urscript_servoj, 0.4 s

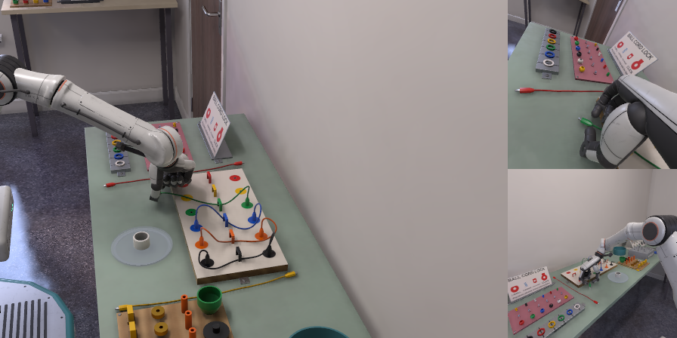R joints 23 31 85 14 89 -120, 621 -82 16, -16 11 -98, 50 87 1, 11, tips 24 44 155, 25 90 157, 9 62 106, -14 57 94, -31 56 85. Torso joints 333. Base. Camera 448 -1514 1002, 26 81 -53, 96 -28 4
servoj([0.4029, 0.5339, 1.4810, 0.2489, 1.5553, -2.0975])
rq_move(235)
set_thumb([0.024, 0.044, 0.155])
set_index([0.025, 0.090, 0.157])
set_middle([0.009, 0.062, 0.106])
set_ring([-0.014, 0.057, 0.094])
set_little([-0.031, 0.056, 0.085])
set_torso([0.333])
set_base([0.000, 0.000, 0.0000])

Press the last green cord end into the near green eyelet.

servoj([0.3904, 0.5411, 1.4963, 0.2493, 1.5285, -2.0999])
rq_move(234)
set_thumb([0.025, 0.044, 0.155])
set_middle([0.009, 0.062, 0.105])
set_ring([-0.014, 0.057, 0.093])
set_little([-0.030, 0.056, 0.084])
set_base([0.000, 0.000, -0.0001])
